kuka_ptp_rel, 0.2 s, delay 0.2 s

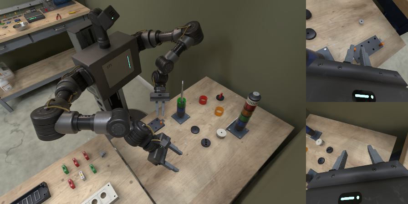R joints 116 39 -115 92 -41 -5 -57, 722 -244 188, 68 28 -68, 38 -93 0, 62. L joints 110 15 -113 129 -37 -35 -39, 466 -37 86, 43 -58 -69, -80 -60 1, 19. Torso joints 555. Base. Camera 880 -498 862, -48 48 -73, 76 64 -8

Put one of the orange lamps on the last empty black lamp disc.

R: PTP_REL {A1 -0.04, A2 -0.04, A3 -0.01, A4 -0.11, A5 0.02, A6 0.06, A7 -0.04}
L: PTP_REL {A1 -0.03, A2 0.03, A3 0.02, A4 -0.07, A5 0.02, A6 0.08, A7 -0.07}
